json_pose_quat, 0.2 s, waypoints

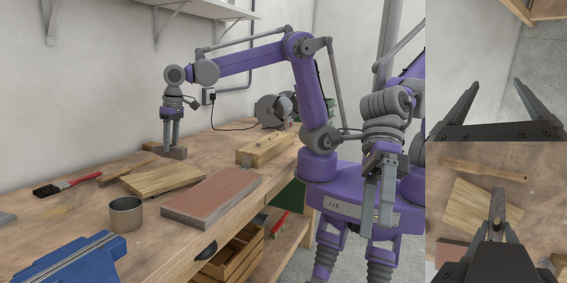R 351 -562 114, 5 -6 -100, -99 -11 -4, 36. L 558 61 135, 68 8 -73, -69 -26 -67, 80. Camera 1052 70 389, -81 -53 -26, -55 83 1
{"right": {"position": [0.351, -0.562, 0.114], "rotation": [0.006, 0.744, -0.667, 0.038], "gripper": 0.036}, "left": {"position": [0.558, 0.061, 0.135], "rotation": [0.252, -0.749, 0.552, -0.267], "gripper": 0.080}}

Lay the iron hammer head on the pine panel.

{"right": {"position": [0.386, -0.546, 0.099], "rotation": [0.019, 0.744, -0.667, 0.027], "gripper": 0.026}, "left": {"position": [0.558, 0.062, 0.135], "rotation": [0.251, -0.749, 0.551, -0.268]}}
